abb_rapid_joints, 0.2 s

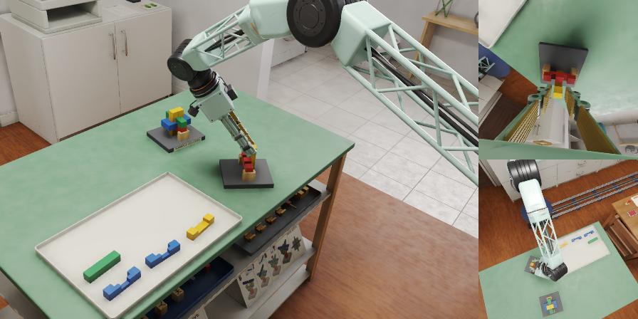R joints 4 65 61 -28 78 140, 914 -224 122, -38 -43 -82, 75 -67 1, 38. Torso joints 164. Camera 215 751 890, 49 -66 -57, -76 -64 9
MoveAbsJ [4.4,65.4,61.0,-28.1,77.9,139.6], vmax, fine, tool0;
g_MoveTo 38.0;
Set_torso [163.7];

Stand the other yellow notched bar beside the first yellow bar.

MoveAbsJ [4.4,64.5,61.2,-28.1,78.5,139.3], vmax, fine, tool0;
